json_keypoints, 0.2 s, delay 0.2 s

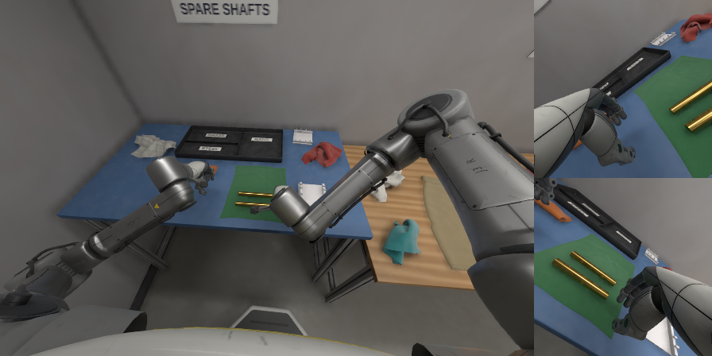R 493 -5 59, 3 0 -100, 100 0 3, 29, tips 15 28 134, 25 73 135, 7 73 136, -12 74 131. L 552 277 96, 8 0 -100, -100 1 -8, 51, tips 13 -19 134, 24 -88 136, 6 -84 135, -11 -85 131. Base. Head 5 48. Camera 134 9 630, 66 6 -75, 9 -100 0
{"right": {"points": [489.3, -5.1, 179.0, 468.6, -5.2, 58.2, 517.8, -5.0, 59.8], "thumb": [14.8, 27.9, 134.2], "index": [25.1, 73.1, 135.3], "middle": [6.6, 73.4, 135.5], "ring": [-11.6, 74.0, 131.2]}, "left": {"points": [542.5, 278.0, 215.7, 516.1, 277.7, 93.3, 587.1, 277.3, 98.7], "thumb": [13.3, -18.7, 134.0], "index": [24.5, -88.4, 135.7], "middle": [6.4, -83.8, 135.4], "ring": [-11.2, -84.7, 131.1]}, "base": [0.0, 0.0, 0.000], "head": [0.087, 0.838]}

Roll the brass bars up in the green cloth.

{"right": {"points": [489.6, -4.5, 176.1, 468.9, -4.5, 55.3, 518.0, -4.5, 56.9], "thumb": [15.0, 27.9, 134.2], "index": [25.1, 72.3, 135.3], "middle": [6.5, 73.5, 135.5], "ring": [-11.5, 73.6, 131.1]}, "left": {"points": [530.6, 258.1, 204.1, 511.3, 258.5, 82.6, 565.1, 258.2, 86.0], "thumb": [14.3, -26.2, 134.0], "index": [24.5, -76.1, 135.6], "middle": [6.4, -73.5, 135.5], "ring": [-11.2, -74.5, 131.2]}}
